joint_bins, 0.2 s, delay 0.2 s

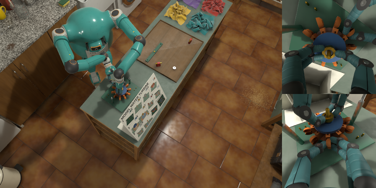R joints 116 30 -103 122 -146 90 36, 486 26 56, 82 7 -57, 8 -100 0, 6, tips 0 -13 146, 12 10 147, -12 10 146. L joints 111 36 -81 73 -81 86 -157, 559 32 79, 0 0 -100, -80 59 -1, 24, tips 0 23 129, 12 -18 131, -12 -19 131. Torso joints 440. Base. Camera 1248 -169 1520, -37 20 -91, 44 90 2

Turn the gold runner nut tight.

128 128 128 128 128 128 128 0 128 128 128 128 128 128 128 128 128 128 128 127 128 128 128 146 59 128 132 129 128 124 129 128 124 129 128 128 128 128
